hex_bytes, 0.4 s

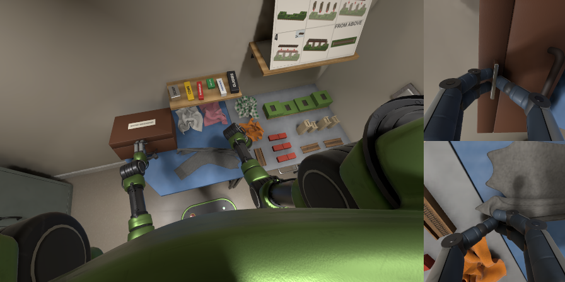R 173 976 376, 0 100 0, -99 0 12, 0, tips 0 -3 141, 12 7 145, -12 6 144. L -367 846 362, -22 35 91, 8 94 -34, 0, tips 0 8 143, 12 -9 145, -12 -9 145. Base. Camera 1027, 0 91 41, 100 0 0

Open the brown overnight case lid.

8817FA7FC800800800FFF8008008008008008008008008008037AE8257B5806802FFF800800800800800800800800800800800800
